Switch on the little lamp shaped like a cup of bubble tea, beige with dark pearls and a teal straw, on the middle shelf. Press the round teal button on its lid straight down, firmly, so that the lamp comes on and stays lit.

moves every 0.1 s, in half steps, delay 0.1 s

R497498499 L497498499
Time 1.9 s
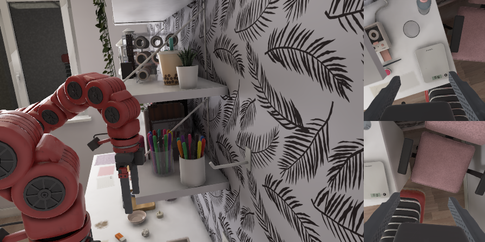C515 R462597318500600500497500400080e415535304 L464598403500600500496500400080e419536421

R497494499 L498494501
R497482499e503482503 L498482501e504482499
R496466501e503468503 L496466501e504468499
R496450501e503452503 L496450500e503452497
R496442501e506446504 L496442500e505446496
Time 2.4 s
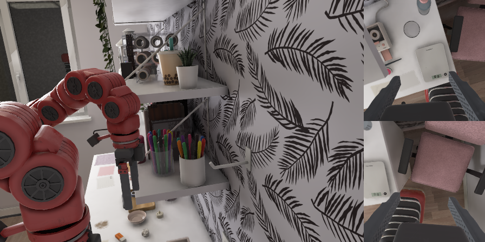C515 R462594318500600500497500400080e415533304 L465594403500600500497500400080e419533421

R497442499e505444502 L497442499e505444496
R497444499e505444502 L498444501e505446496
R498452501e503450503 L497452499e505450496
R498450501e503452503 L497450499e504450499
R496448501e503448503 L496448500e503448497
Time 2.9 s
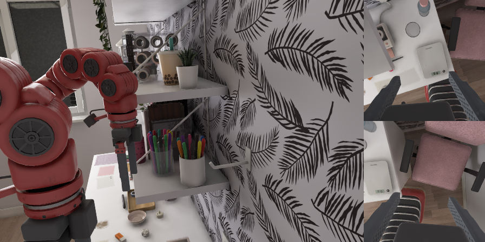C515 R462581318500600500497500400080e415521304 L464582403500600500497500400080e419521421

R496450500e503450503 L496450501e504450499
R496452500e503452503 L496452501e504454499
R498456501e505456502 L498456501e505456496
R498462501e505460502 L497462499e503458497
R498474501e503470503 L497476499e503468497
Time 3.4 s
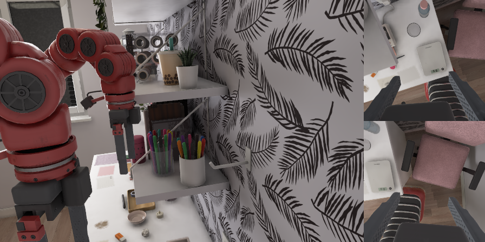C515 R462570318500600500497500400080e415510304 L465571403500600500497500400080e419510421

R497488499
L496496501
hold
hold
hold
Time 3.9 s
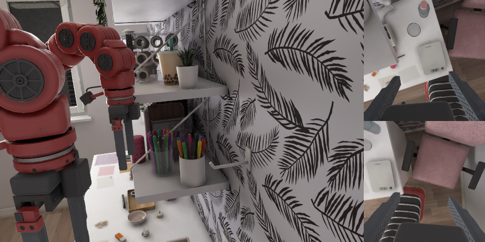C515 R462569318500600500497500400080e415506304 L464569403500600500497500400080e419507421

hold
L506490500500500494500
L516480498497498486484
L532466499494498479500
L540454500491496471469
Re504498500 L549438505491496465500e489514517
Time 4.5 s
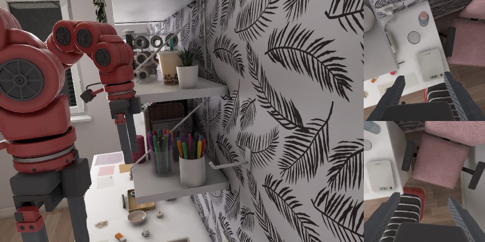C515 R462568318500600500497500400080e415506304 L469565403509600498497498400057e418507422

Re505498502 L551428511490494461482e489518517
L550420519490492461500
L547414529491490460482
L543406539493490460500
L536404549496488461482
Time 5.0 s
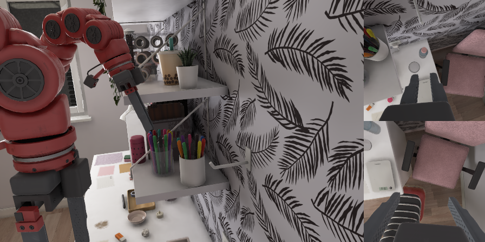C515 R462568318500600500497500400080e415506304 L481548406538592492502490400016e414508427

L526400558498488462500
L517402566502486465500
L509400574504486466500
L503404580507482467500
L497406587509480469500
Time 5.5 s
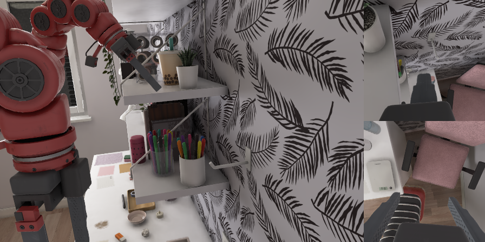C515 R462568318500600500497500400080e415506304 L486526421563578497509488401000e409506434

L492412591513478472500e480490514
L489420594512476474500e485496510
L490426598512474476500e493500505
L492434604513472478500e498502505
L496444607514470480500e507506502
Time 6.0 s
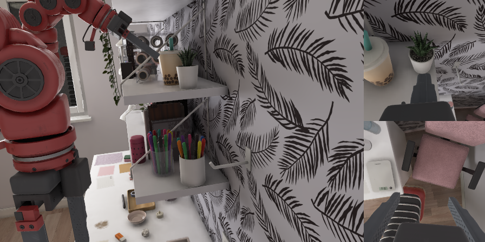C515 R462568318500600500497500400080e415506304 L485507443577562515525493403000e404504438

L499456605513468484500e510502505
L503466599512470487500
L506476590511472489500
L508486578510476492500
L508492559509482495500
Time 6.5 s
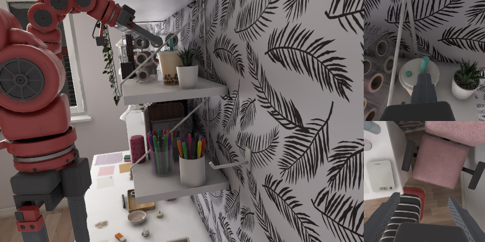C515 R462568319500600500497500400080e415506304 L487499466577551538546498411000e405504440

L507494542507488495500
L502498523
hold
hold
hold
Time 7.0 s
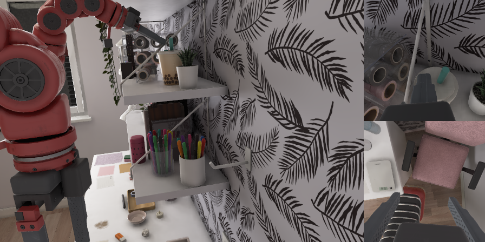C515 R462568319500600500497500400080e415506304 L489498473575547545552499415000e406504442

hold
hold
L497496497
L495494498
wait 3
L497498499
L500500500
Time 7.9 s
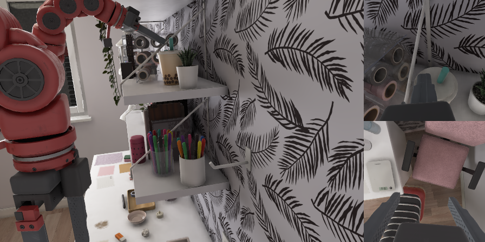C515 R462568318500600500497500400080e415506304 L488498473575547545552500414000e406504442

L503502503
L504504505
L504504505
L503506503
L503506503
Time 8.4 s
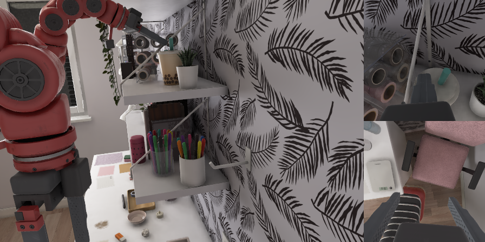C515 R462568319500600500497500400080e415506304 L490499474575547546552500415000e407505442

L501508502
L500508500
L497510499
L497510499e509516490
L496510500e508518488
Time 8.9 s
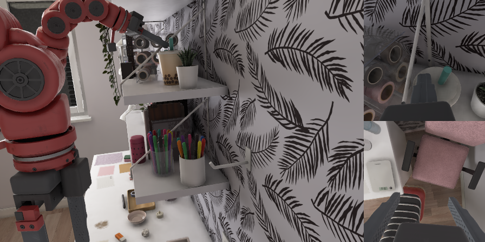C515 R462568318500600500497500400080e415506304 L491501474576547546552500415000e407507442

L497512499e511518489
L497510499e510514492
L497512499e508514493
L498498501500500500500e503498503
hold
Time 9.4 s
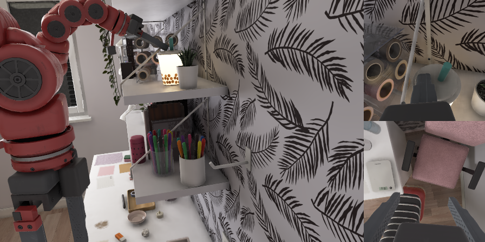C515 R461568318500600500497500400080e415506304 L490503474576546546552499414000e408510440

hold
hold
hold
hold
L495488493
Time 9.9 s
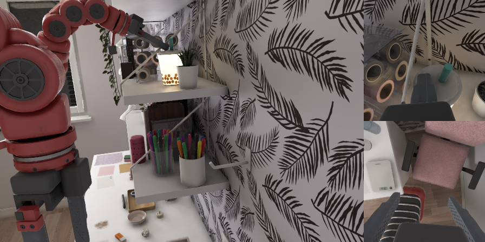C515 R462568318500600500497500400080e415506304 L491503475576546546552499414000e408510440

L492478490
L482470475502498499500
L467466459504498494540e505502451
L451470439507500491540e506528408
L438480427507500489540e502540375
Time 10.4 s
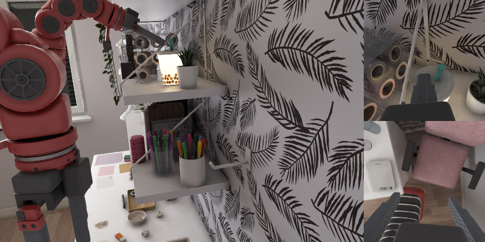C515 R462568319500600500497500400080e415506304 L487498470577544547552500415002e408508437

L433492431507500491540e495538363
L437498442505498492540e493528368
L451504461504498494540e494520395
L464506473503498497528e498510426
L478504487
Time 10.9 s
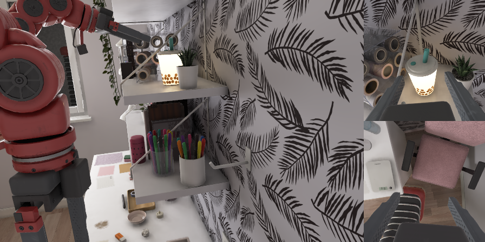C515 R462568318500600500497500400080e415506304 L474497457580536547551499414074e405515409

hold
hold
L496496501500498500500
hold
hold
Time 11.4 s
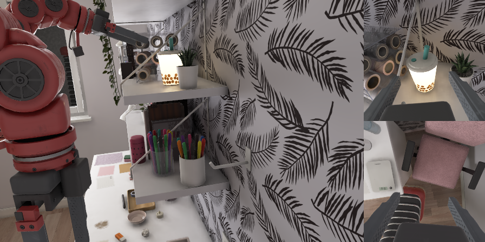C515 R462568318500600500497500400080e415506304 L472497456580536548552500415080e405515404

hold
hold
hold
hold
hold
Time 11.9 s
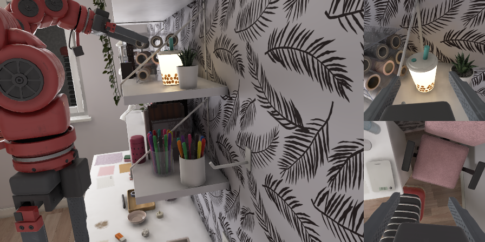C515 R462568318500600500497500400080e415506304 L472497456580536548552500415080e405515404

hold
hold
hold
hold
hold
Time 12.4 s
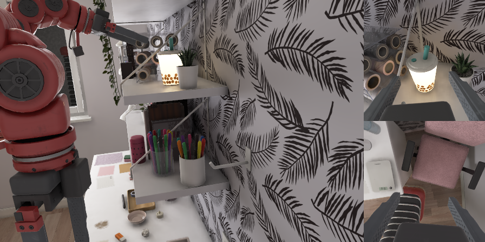C515 R462568318500600500497500400080e415506304 L473497456580536548552500415080e405515404

done
